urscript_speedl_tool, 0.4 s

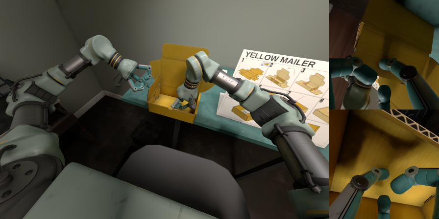R 87 426 388, -14 99 6, -91 -15 40, 10, tips 0 1 146, 16 9 108, -17 9 108. L -72 316 425, 76 64 -14, -37 60 71, 9, tips 0 0 147, 17 -10 108, -16 -9 109. Base. Head 17 49. Camera 442, 0 75 66, 100 0 0

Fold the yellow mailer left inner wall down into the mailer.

speedl(in_tool([0.000, 0.000, 0.000, 0.00, 0.00, 0.00]), a=5) # right
rq_move(210) # right
set_thumb([0.000, 0.000, 0.000]) # right
set_index([0.000, 0.000, 0.000]) # right
set_middle([0.000, 0.000, 0.000]) # right
speedl(in_tool([-0.007, -0.005, 0.128, -0.08, 0.27, 0.66]), a=5) # left
rq_move(238) # left
set_thumb([0.000, 0.000, 0.000]) # left
set_index([0.000, 0.000, 0.000]) # left
set_middle([0.000, 0.000, 0.000]) # left
set_base([0.000, 0.000, 0.000])
set_head([0.00, 0.00])
